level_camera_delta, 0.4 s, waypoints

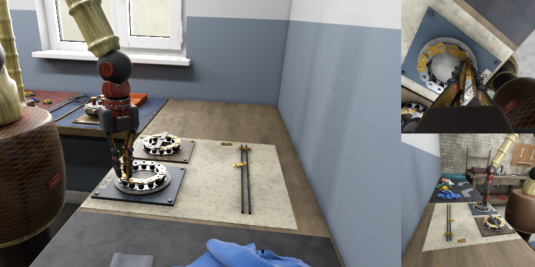R -198 402 730, 1 100 0, -86 1 -52, 11. Base. Camera 1261, 1 37 93, 100 -4 0

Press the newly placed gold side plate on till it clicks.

R501500500500500501499
